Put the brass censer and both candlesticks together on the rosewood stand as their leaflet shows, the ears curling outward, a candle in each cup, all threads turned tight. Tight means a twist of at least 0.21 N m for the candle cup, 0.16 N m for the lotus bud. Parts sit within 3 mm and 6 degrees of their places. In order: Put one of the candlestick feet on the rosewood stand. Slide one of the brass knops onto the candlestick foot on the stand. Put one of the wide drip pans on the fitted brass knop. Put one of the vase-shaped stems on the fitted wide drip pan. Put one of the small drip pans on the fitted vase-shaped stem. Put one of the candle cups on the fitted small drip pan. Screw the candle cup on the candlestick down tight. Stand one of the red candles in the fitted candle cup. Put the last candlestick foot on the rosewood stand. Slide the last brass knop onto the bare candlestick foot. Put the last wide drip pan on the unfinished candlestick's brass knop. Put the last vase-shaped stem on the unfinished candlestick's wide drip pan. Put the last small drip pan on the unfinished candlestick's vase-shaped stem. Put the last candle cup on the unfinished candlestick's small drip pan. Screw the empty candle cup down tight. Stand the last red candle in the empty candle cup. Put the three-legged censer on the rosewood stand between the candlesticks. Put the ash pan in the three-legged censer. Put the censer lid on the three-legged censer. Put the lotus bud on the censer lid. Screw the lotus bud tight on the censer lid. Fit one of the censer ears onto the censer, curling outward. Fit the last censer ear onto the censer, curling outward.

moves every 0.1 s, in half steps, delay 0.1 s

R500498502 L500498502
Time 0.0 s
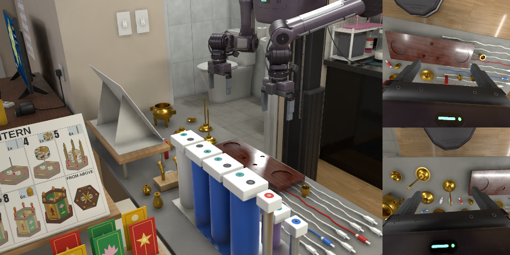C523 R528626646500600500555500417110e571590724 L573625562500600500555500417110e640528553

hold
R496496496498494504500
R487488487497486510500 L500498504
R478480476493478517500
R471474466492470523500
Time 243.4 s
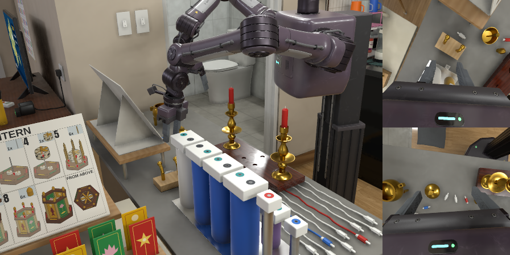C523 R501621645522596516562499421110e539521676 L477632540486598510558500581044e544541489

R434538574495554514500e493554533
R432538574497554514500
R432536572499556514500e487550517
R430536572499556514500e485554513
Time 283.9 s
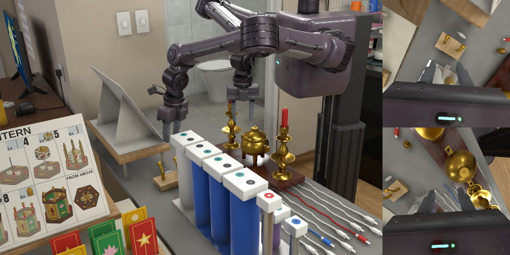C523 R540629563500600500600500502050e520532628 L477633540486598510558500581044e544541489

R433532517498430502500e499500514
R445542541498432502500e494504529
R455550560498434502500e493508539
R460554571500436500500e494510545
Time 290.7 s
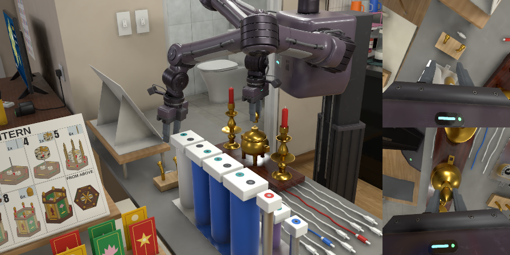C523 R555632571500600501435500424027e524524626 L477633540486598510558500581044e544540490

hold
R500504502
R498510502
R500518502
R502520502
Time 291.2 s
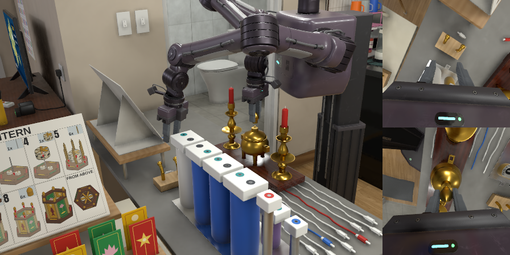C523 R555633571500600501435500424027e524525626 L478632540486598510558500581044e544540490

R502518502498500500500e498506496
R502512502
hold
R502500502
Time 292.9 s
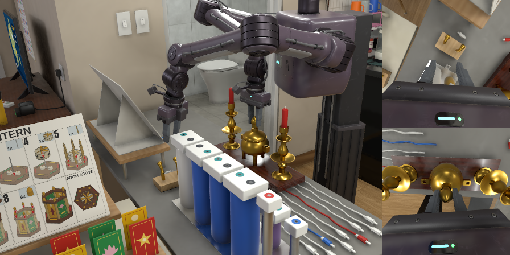C523 R555637571500600500448500585027e518538627 L478632540486598510558500581044e544540490

R502502502500608500500e504490500
R502502502500608500500
R502502502500608500500e496514502
R502502502500608500500e502494500
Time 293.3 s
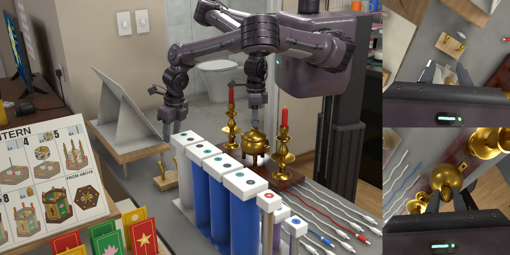C523 R555637571500600500527500596027e517539627 L478633540486598510558500581044e544540490

R502502502500608500500e502492500
R502502502500608500500
R502502502500608500500e498502502
R502502502500608500500e504490500
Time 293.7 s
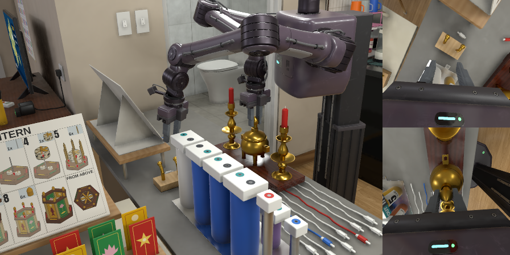C523 R555637571500600500589500545027e517539627 L478632540486598510558500581044e544540490

R502502502500608500510
R502502502500608500500e493518507
R502502502500600500500
R502502502500562500500
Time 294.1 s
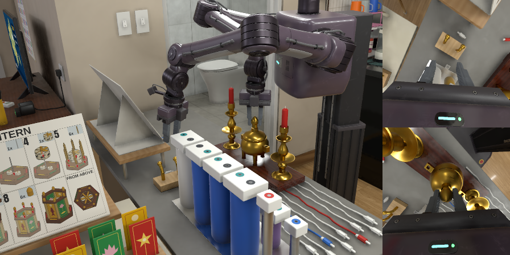C523 R555637571500600500594500466027e517540627 L478632540486598510558500581044e544540490

R502502502500522500500
hold
hold
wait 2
R502498502500454500500
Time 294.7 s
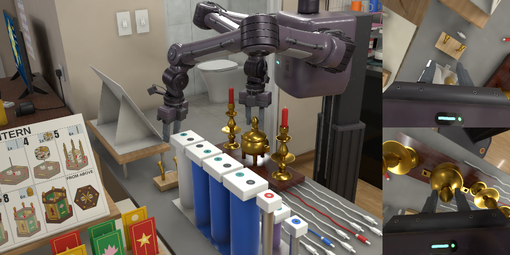C523 R555637571500600500586500450037e516542627 L478632540486598510558500581044e544540490

R502496502500408500500e506478502
R502498502500394500500
R502498502500392500500
R502498502500392500500e508476499
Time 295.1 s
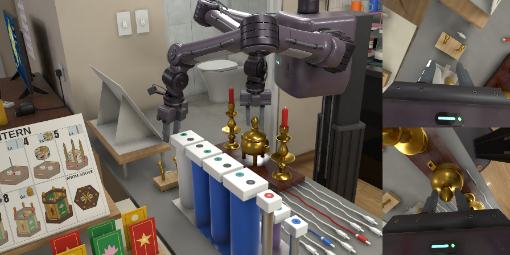C523 R555637571500600500600500502037e517538626 L477632540486598510558500581044e544540490

R502498500500392500500
R502500500500392500500
R502500502500392500500e510478499
R502498502498394500500
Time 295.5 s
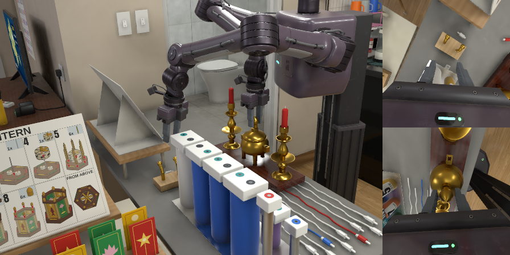C523 R555637571500600501566499575037e519534625 L478632540486598510558500581044e544540490

R502498502498394500500
R502500502500392500500e512476495
R502500502500392500500
R502498500500392500500
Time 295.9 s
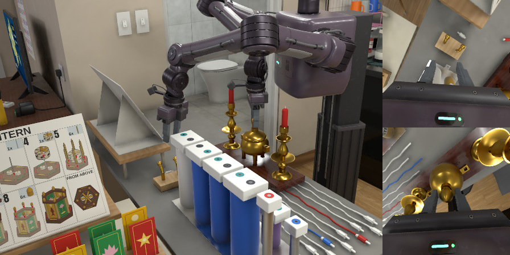C523 R555637571500600500491500600037e522528624 L478632540486598510558500581044e544540490

R502498502500392500500e516476495
R500498502500392500500
R502500502498392500500
R502500500498392500500e516478495
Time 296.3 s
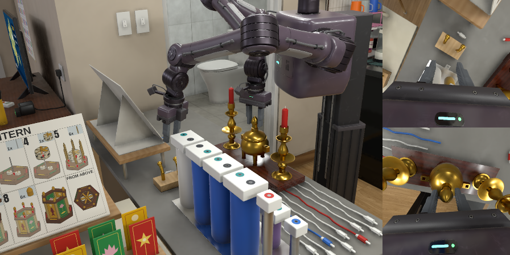C523 R555637571500600501421500561037e525523623 L478633540486598510558500581044e544540490

R502498502500392500500
R502498502500394500500
R502500502500394500500
R500500502500392500500e521476490
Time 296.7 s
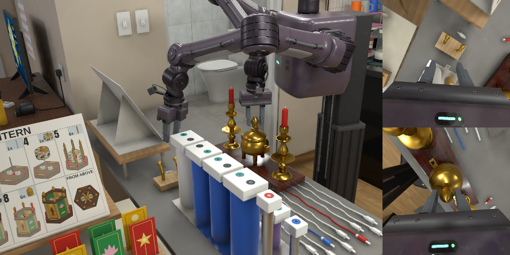C523 R555637571500600500401500484037e529518621 L478632540486598510558500581044e544540490

R502498502500392500500
R502498502500392500500
R502498502500394500500
R502498500500426500500
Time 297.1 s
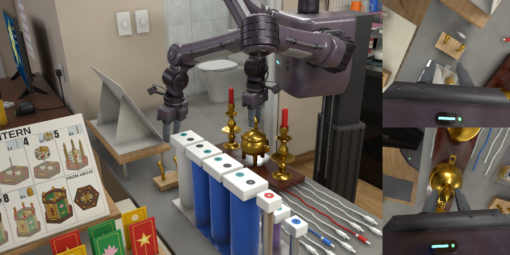C523 R555637571500600500445500416037e534513619 L478632540486598510558500581044e544540490

R502500502500470500500
hold
R500500502498500500500
hold
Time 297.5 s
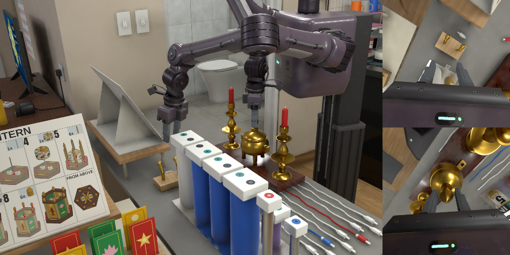C523 R555637571500600500476500403037e536512618 L478633540486598510558500581044e544540490

R502498502500500500500
hold
hold
R502500500500500500463
Re504498498
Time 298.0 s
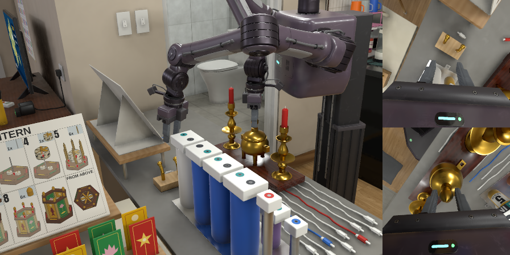C523 R555637571500600500476500403037e536512618 L478632540486598510558500581044e544540490

R502498502
hold
hold
hold
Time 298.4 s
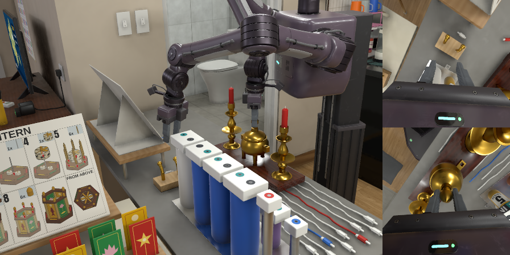C523 R555637571500600500476500403026e536511618 L478632540486598510558500581044e544540490

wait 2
R502498502500508500500
R502498502500546500500
R502498500500586500500
R502500500500604500500
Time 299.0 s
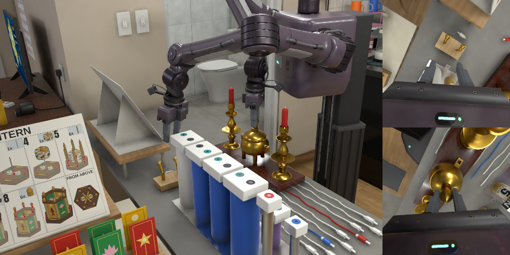C523 R555637571500600500453500412026e535512618 L478632540486598510558500581044e544540490

R502500502500606500500e479520510
R502500502500608500500
R502500502500608500500
R504500502500606500500
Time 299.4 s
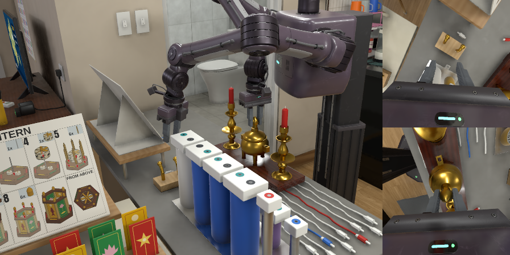C523 R555637571500600500404500474026e530517620 L478632540486598510558500581044e544540490

R502500502500606500500e483522509
R502500502500608500500
R504500502500608500500
R504500502500608500500e485524507
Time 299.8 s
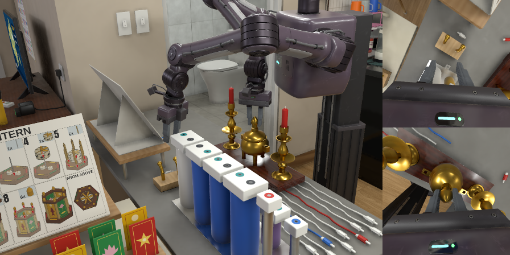C523 R555637571500600500415500552026e526522622 L478632540486598510558500581044e544540490

R502500502500608500500
R502500502500606500500
R502500502500606500500e487524507
R502500502500608500500
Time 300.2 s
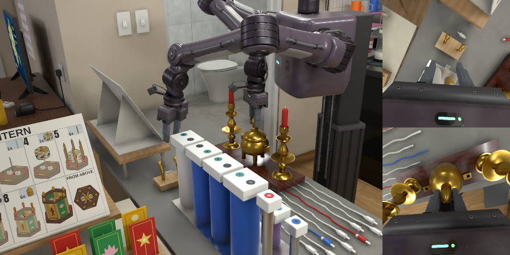C523 R555637571500600500479500598026e523528624 L478632540486598510558500581044e544540490

R502500502500608500500
R502500502500608500500e489524507
R502500502500608500500
R502500502500606500500
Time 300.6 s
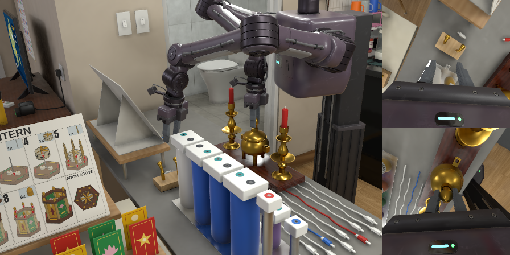C523 R555637571500600500558500582026e520533625 L477633540486598510558500581044e544540490

R502500502500608500500e491522507
R502500502500608500500
R502500502500606500511
R502500502500606500500e492522505
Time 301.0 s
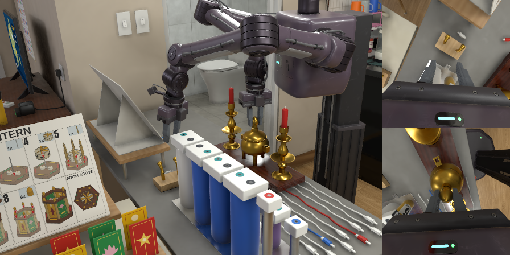C523 R555637571500600500599500514026e518538626 L478633540486598510558500581044e544540490

R502500500500600500500
R502500500500562500500
R502500502500522500500
hold
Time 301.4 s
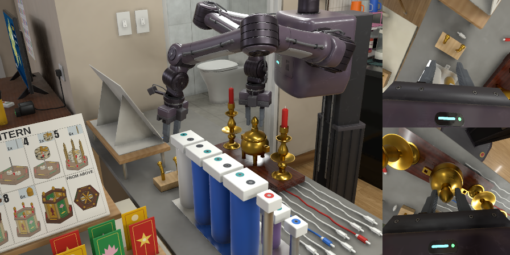C523 R555637571500600500590500457037e516542627 L478632540486598510558500581044e544540490

hold
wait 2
R502498500500456500500
R502498500500412500500e506478500
R502498502500398500500
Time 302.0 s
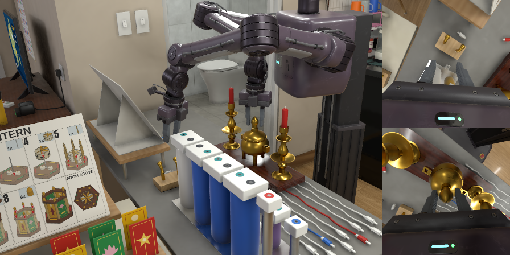C523 R555637571500600500595500469037e517541627 L478633540486598510558500581044e544540490

R504498502500398500500
R502498502500398500500e508478499
R502500502500396500500
R500500502498396500500
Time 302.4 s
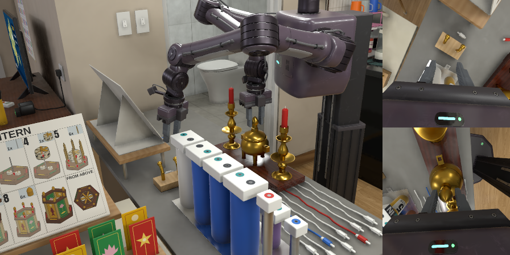C523 R555637571500600500589500545037e518536626 L478633540486598510558500581044e544540490

R502498502500396500500e508478501
R502498500500396500500
R502500502500398500500
R502498502498398500500e514478497
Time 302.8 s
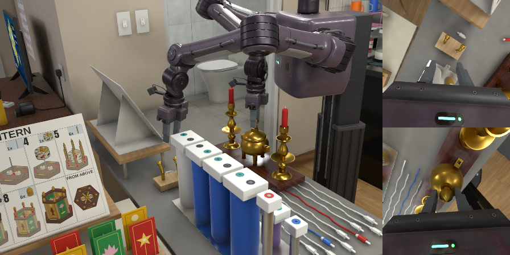C523 R555637571500600500530499595037e521531625 L478633540486598510558500581044e544540490

R502498502498396500500
R502498502500396500500
R502500502500398500500e513478493
R502500500500398500500
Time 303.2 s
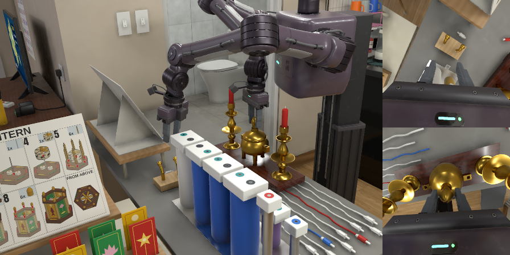C523 R555637571500600500454500589037e523527624 L478632540486598510558500581044e544540490

R502498502500396500500
R500498502498396500500
R502500502498398500500e518476495
R502500502500398500500
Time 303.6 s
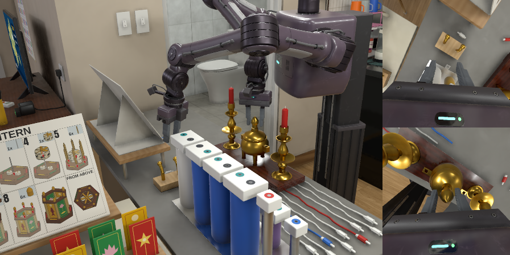C523 R555637571500600500405500530037e526522622 L478632540486598510558500581044e544540490

R502498502500396500500
R502498500500396500500
R502498502500398500463e521478492
R502498502500398500500
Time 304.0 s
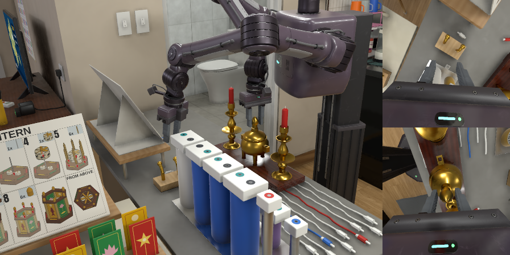C523 R555637571500600500412500453037e531517620 L478632540486598510558500581044e544540490

R502500502500404500500
R502500500500440500500
R500500502498486500500
R500500502498542500500
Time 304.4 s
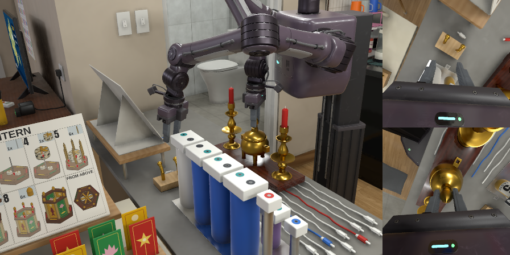C523 R555637571500600501457501410027e535513618 L478632540486598510558500581044e544540490

R502500500500586500500e483518507
R502502500500604500500
R502502502498608500500
R502502502500608500500e479524510
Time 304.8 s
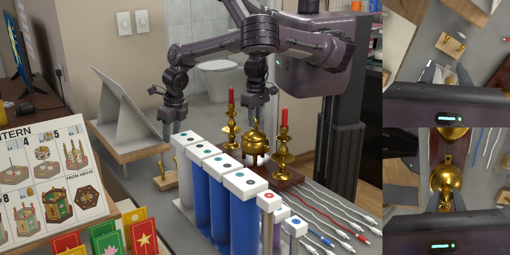C523 R555637571500600500418500443027e532516620 L477633540486598510558500581044e544540490

R502502502500608500500
R502502502500606500500
R504502502500606500500
R504502502500608500500e483524507
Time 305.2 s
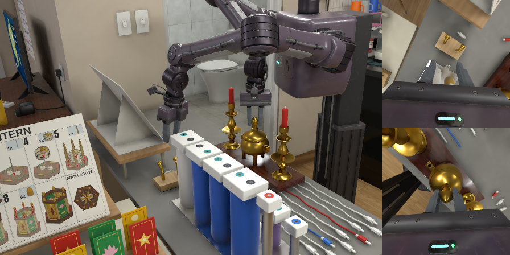C523 R555637571500600500402500520027e527521622 L478632540486598510558500581044e544540490

R504502502500608500500
R504502502500606500500
R504502502500606500500e485524507
R504502502500608500500
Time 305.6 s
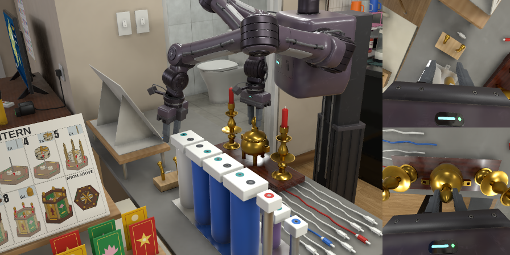C523 R555637571500600500447500585027e523526624 L478632540486598510558500581044e544540490

R504502502500608500500
R504502502500606500500
R502502502500606500500e489522507
R502502500500608500500
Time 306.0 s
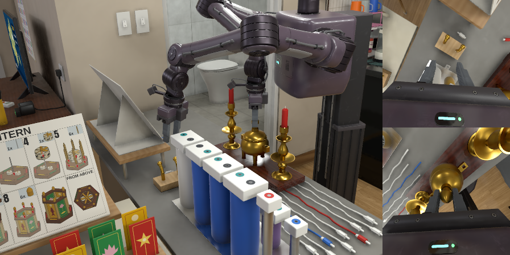C523 R555637571500600500525500597027e520532625 L478633540486598510558500581044e544540490

R502502500500608500500
R502502500500606500500e490524505
R502502500500606500500
R502502500500608500500
